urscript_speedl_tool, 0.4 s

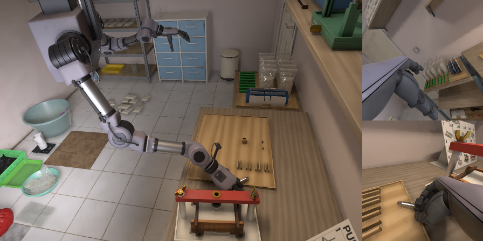R 161 837 638, 44 85 29, 53 1 -85, 28, tips 15 25 124, 22 68 126, 5 69 125, -11 40 67, -27 37 60. L -50 525 1465, 42 90 6, -90 43 -12, 96, tips 15 12 123, 26 -105 124, 5 -106 125, -16 -106 122, -40 -102 103. Base. Camera 872, -5 61 79, 100 8 0

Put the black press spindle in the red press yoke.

speedl(in_tool([0.000, 0.000, 0.000, 0.00, 0.00, 0.00]), a=5) # right
rq_move(233) # right
set_thumb([0.002, 0.036, -0.013]) # right
set_index([0.000, -0.023, -0.007]) # right
set_middle([0.000, -0.015, -0.007]) # right
set_ring([0.000, 0.002, -0.004]) # right
set_little([0.001, -0.002, -0.004]) # right
speedl(in_tool([0.000, 0.000, 0.000, 0.00, 0.00, 0.00]), a=5) # left
rq_move(0) # left
set_thumb([0.000, 0.000, 0.000]) # left
set_index([0.000, 0.000, 0.000]) # left
set_middle([0.000, 0.000, 0.000]) # left
set_ring([0.000, 0.000, 0.000]) # left
set_little([0.000, 0.000, 0.000]) # left
set_base([0.000, 0.000, 0.000])
